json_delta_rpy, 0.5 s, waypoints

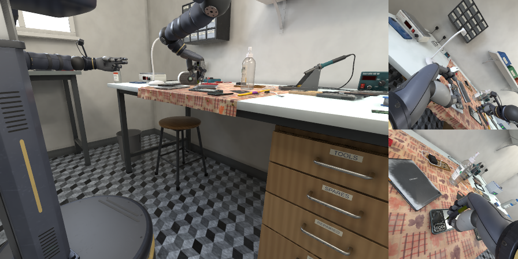R 549 -189 820, 11 -12 -99, 65 -75 16, 4, tips 14 36 125, 25 57 126, 6 54 126, -10 42 58, -22 41 53. L 471 229 904, 29 -96 0, -96 -29 0, 35, tips 15 -22 124, 24 -72 125, 6 -72 125, -10 -40 66, -22 -39 59. Base. Camera -283 -670 856, 82 49 -29, 52 -86 0

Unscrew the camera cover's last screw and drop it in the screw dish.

{"right": {"position": {"x": 0.1, "y": 0.0, "z": -3.1}, "grip": 0.00, "thumb": {"thumb_x": 1.0, "thumb_y": 6.5, "thumb_z": -2.4}, "index": {"index_x": -2.1, "index_y": -5.1, "index_z": -2.1}, "middle": {"middle_x": 0.0, "middle_y": -2.9, "middle_z": -1.4}, "ring": {"ring_x": 0.1, "ring_y": -0.1, "ring_z": 2.6}, "little": {"little_x": 0.6, "little_y": -1.3, "little_z": 2.0}}, "left": {"position": {"x": 0.1, "y": 0.0, "z": -0.2}, "thumb": {"thumb_x": 0.1, "thumb_y": 0.0, "thumb_z": 0.3}, "index": {"index_x": 0.0, "index_y": 0.5, "index_z": 0.0}, "middle": {"middle_x": 0.0, "middle_y": -0.1, "middle_z": 0.0}, "ring": {"ring_x": 0.0, "ring_y": 0.1, "ring_z": 0.0}, "little": {"little_x": 0.2, "little_y": -0.5, "little_z": -0.5}}}
